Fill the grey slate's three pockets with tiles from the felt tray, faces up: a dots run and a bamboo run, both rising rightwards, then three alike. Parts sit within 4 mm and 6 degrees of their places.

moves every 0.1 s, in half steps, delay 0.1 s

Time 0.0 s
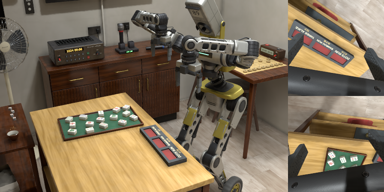C525 R519657718500600500571499430110e489614783 L546663621500600500571500430110e616621633

hold
R500496500 L500496500
R500484500e500484500 L500484500e500484500
R500468500e500468500 L500468500e500468500
R500456500e500458500 L500456500e500458500
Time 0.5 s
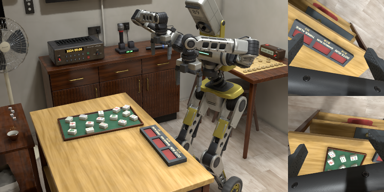C525 R519655718501600500571499430110e489613783 L546661621500600500571500430110e616619633

R500448500e501456499 L500448500e499454501
R500450500e501456499 L500450500e499454501
R500458500e500458500 L500458500e500458500
R500460500e500458500 L500460500e500460500
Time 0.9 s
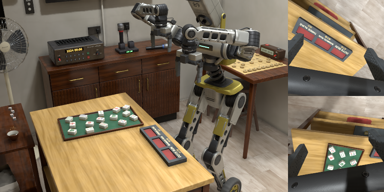C525 R519644718500600500571499430110e489603783 L546650621500600500571500430110e616610633

R500460500e500458500 L500460500e500460500
R500460500e500458500 L500460500e500460500
R500462500e500460500 L500462500e500460500
R500462500e500462500 L500462500e500460500
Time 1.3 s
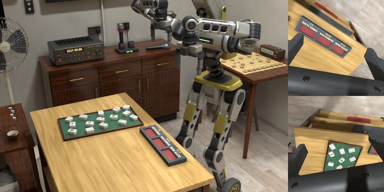C525 R519635718500600500571500430110e489594783 L546641621500600500571500430110e616600633

R500468500e499464501 L500468500e501464499
R500482500e497472500 L500482500e503474497
hold
hold
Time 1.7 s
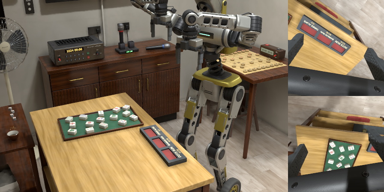C525 R519629718500600500571500430110e489586783 L546635621500600500571500430110e616593633

hold
hold
hold
B502500503
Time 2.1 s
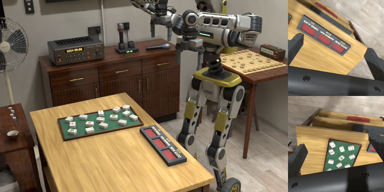C525 R519629718500600500571499430110e489586783 L546635621500600500571500430110e616593633

B508500513
B516500527
L501502496 B525501540
B532502551
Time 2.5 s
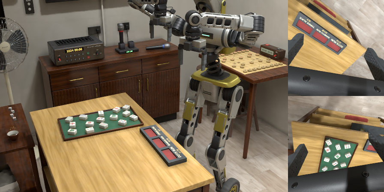C525 R518629710500600499575499434110e485586776 L550635615500600500575500434110e619593631

R502500496 B537502561
B541502568
L502500499 B544503571
R499500498 B544503572
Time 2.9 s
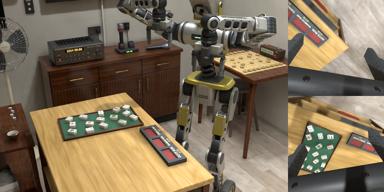C525 R516629682500600500586499449110e472586742 L566635595500600500586500450110e629593624

B542503570
B539503565
B535502557
B529501548
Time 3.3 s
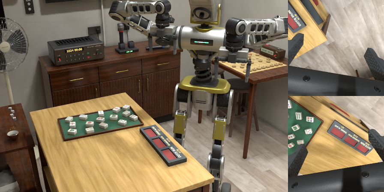C525 R519629651500600500595500468110e464586700 L587635576500600500595500469110e643593618

B522501536
L497498503 B514500522
B505500509
R497500505
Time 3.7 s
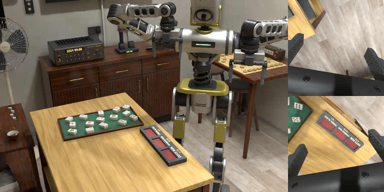C525 R523629637500600500597500478110e463586677 L597636569500600500598500478110e651593616

L499498502
hold
hold
hold
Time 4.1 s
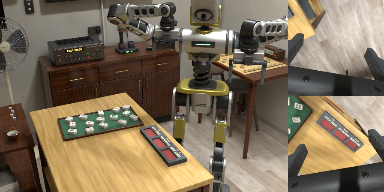C525 R523629638500600500597500478110e463586677 L597635570500600500598500478110e651593616

hold
E498500
E481504
E452509
E423515
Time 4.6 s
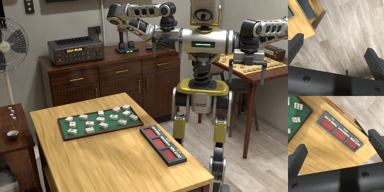C525 R523629638500600500597500478110e463586677 L597635569500600500598500478110e651593616

E407518
E414517
E440511
hold
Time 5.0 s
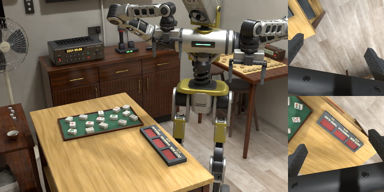C525 R523629638501600500597499478110e463586677 L597635570500600500598500478110e651593616

hold
hold
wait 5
R500502500
R501504499500502500500
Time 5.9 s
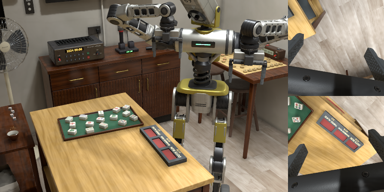C525 R523629638501600500597500478110e463586677 L597635570500600500598500478110e651593616

R503508497501506499500e497510491
R503510497501508499500e496516487
R503512494500508497500e495518486
R503514494500508497500e495520486
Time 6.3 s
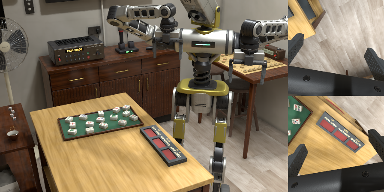C525 R524631637501600501597499474110e463588675 L597635569500600500598500478110e651593616

R504516496502512496500e493524484
R506518494502514496500e495526483
R507520493502516496500e493530481
R507524493502518496500e492536480
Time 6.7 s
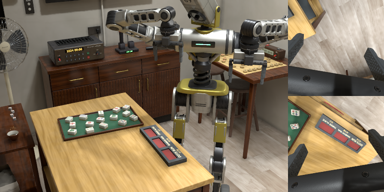C525 R525634636504600501594497466110e462593672 L597635570500600500598500478110e651593616

R506526492500518494500e491540481
R507526493502522493500e492542483
R507526493503524492500e492548483
R507528490503526492500e492552483
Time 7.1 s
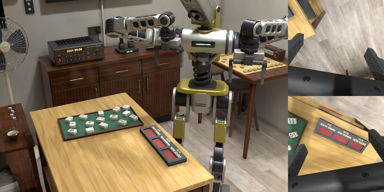C525 R526640634508600501587493452110e460602667 L597635570500600500598500478110e651593616

R507530490505530490500e493556484
R507532493505532490500e495556489
R506534494505534490500e490560495
R504534493506538489500e494560497
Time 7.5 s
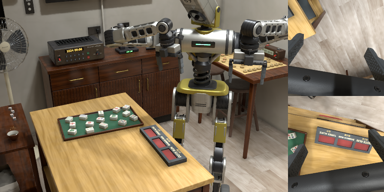C525 R528646632516599502574489433110e458614664 L597635569500600500598500478110e651593616

R503534492506540489500e494564500
R502534493507542487500e494568506 Le499500499
R497536494509544489500e494570511
R494538494510548488500e497568517
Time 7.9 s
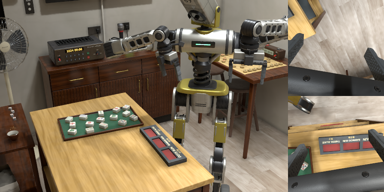C525 R529654631525597501549488414110e457628664 L597635569500600500598500478110e651593616

R494538494512550489500e499566520
R492540497513552490500e501564524
R487542498513554490500e501562530
R484542498516556491500e500562535
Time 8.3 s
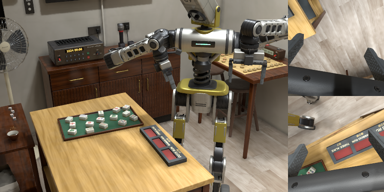C525 R527663630533594498512494401110e457643669 L597635570500600500598500478110e651593616

R482542501516558491500e503560541
R477544505516558493500e504556545
R473544506517558495500e504552548
R470544509520560495500e506546550
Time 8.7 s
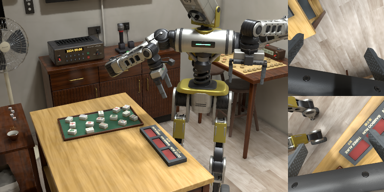C525 R523672630537593494468506405110e457656678 L597635570500600500598500478110e651593616

R467546512520560498500e503536552
R466546516518560499500e504532554
R463544519520560501500e506530555
R460544522520558501500e508526555
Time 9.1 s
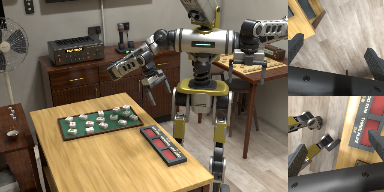C525 R516682633536593490430520431110e458665690 L597635569500600500598500478110e651593616

R460542524518556502500e507520557
R460540527518556505500e506516555
R458538531517554506500e507510554
R457536533517552506500e506506552
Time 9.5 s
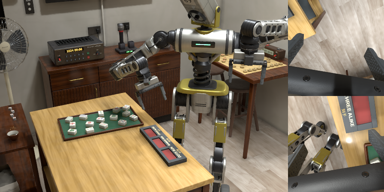C525 R507692638531595489408526472110e460670702 L597635570500600500598500478110e651593616

R458534534515550507500e506502550
R461530534514546509500e506500547
R461526534514544509500e505496543
R461522534514542509500e505494540
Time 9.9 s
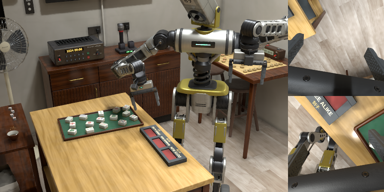C525 R497699646521597490403523512110e461670714 L597635570500600500598500478110e651593616

R464520534512538510500
R467518534510534510500
R469514532510532510500
R472512529508530509500e502488526
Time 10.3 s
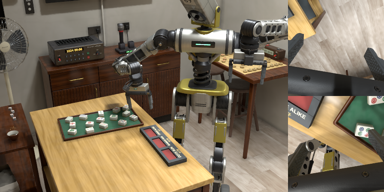C525 R489704653512599494410514542110e462669723 L597635569500600500598500478110e651593616

R474510525507526510500e499488525
R478508523505522509500e501490521
R481506521504518507500e501490518
R483504517504514507500e500492514
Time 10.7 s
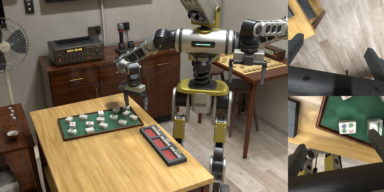C525 R484706659505600497420505560110e463667729 L597635570500600500598500478110e651593616

R485504514504512504500e500494508
R491502511503508503500e501494507
R496502507503506503500
hold
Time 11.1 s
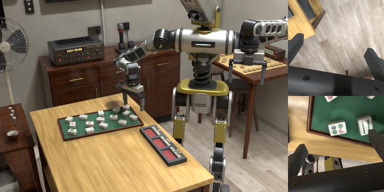C525 R480707662501600500426501567110e463665731 L597635569500600500598500478110e651593616

hold
hold
R499512499500500500460e491488505
R497528497500500500460e486478505
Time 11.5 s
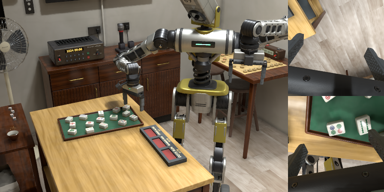C525 R480707663500600500427500568110e463665731 L597635570500600500598500478110e651593616

R496538498500500500460e493486504
R497540497500500500473
R499524499
hold
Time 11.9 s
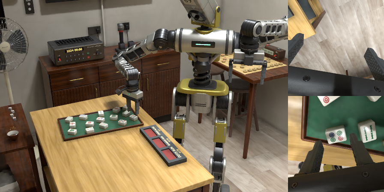C525 R479715662500600501427500568048e461663732 L597635570500600500598500478110e651593616

R500500500
hold
R500504500
R500518500
R500532500
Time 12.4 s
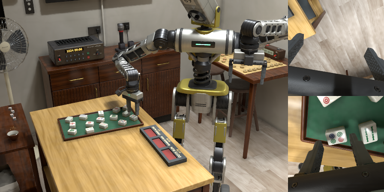C525 R479716662500600500427500568048e462663732 L597635570500600500598500478110e651593616

R500532500
R500524500
R500514500
R500504500
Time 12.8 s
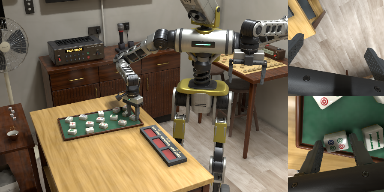C525 R479722662500600501427500568048e463665732 L597635570500600500598500478110e651593616

hold
R500498500497500500482
hold
R500500500500498500500
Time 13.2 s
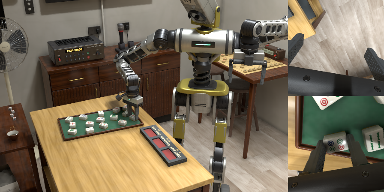C525 R479722662500600499427500568038e463665733 L597635569500600500598500478110e651593616

hold
R500496500
R500478500
R501460499
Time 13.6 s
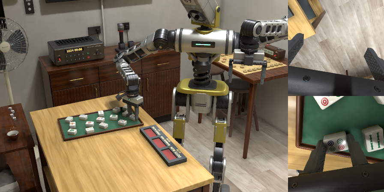C525 R479721662500600500427500568038e463665732 L597635569500600500598500478110e651593616

R509456486501490501500
R516464468501480501500
R523474448501476501500
R530482433501474501500e495534411
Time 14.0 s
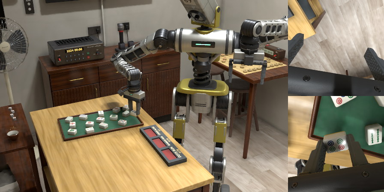C525 R482713657499600500420499560038e459663727 L597635570500600500598500478110e651593616

R538492420501474501500e507542397
R543498412500472500500e507526391
R543498409499472501500e504506388
R542498411500472503500e507496391
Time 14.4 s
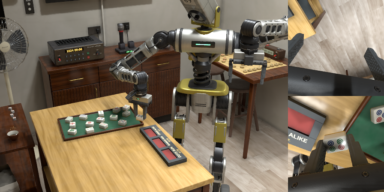C525 R490711640498600502409497542038e459669705 L597635569500600500598500478110e651593616

R542498411500472503500e513488394
R543498409499472501500e521486400
R543498409499472501500
R543498409499472501500e543496412
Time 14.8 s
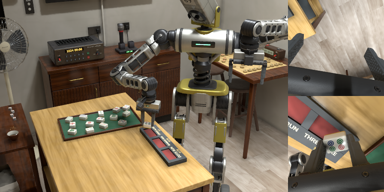C525 R500711620495600501403495522038e462668681 L597635570500600500598500478110e651593616

R542498411499472501500e540484415
R542498411499472501500e546482418
R543500409499470501500
R543500409499470501500
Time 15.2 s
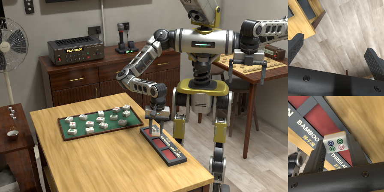C525 R509711600493600501400493500038e472665662 L597635569500600500598500478110e651593616

R543498409497472503500
R543498412497472503500
R542502416499472501500
R538504420499472501500
